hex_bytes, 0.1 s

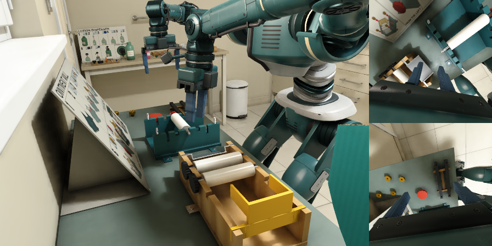R -97 207 1053, 1 100 -1, 95 -1 31, 110. L 13 249 648, -11 99 -4, 55 10 83, 38. Base. Camera 384, -2 38 92, 100 6 0

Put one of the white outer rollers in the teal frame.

80080080080080080000072B7207E282D83F637A7C800800800
